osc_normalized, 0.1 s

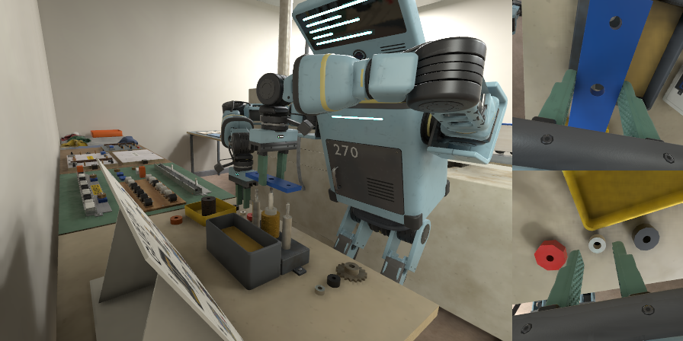R 398 -239 42, 0 0 -100, 1 -100 0, 32. L 472 -3 195, 1 -2 -100, 100 -2 1, 44. Base. Camera 874 472 369, -58 -78 -24, -80 59 2

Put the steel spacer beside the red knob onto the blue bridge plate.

[0.000, 0.002, -0.021, 0.000, 0.000, 0.000, 0.42, 0.001, 0.003, -0.006, 0.000, 0.000, 0.000, 0.40, 0.000, 0.000, 0.000]
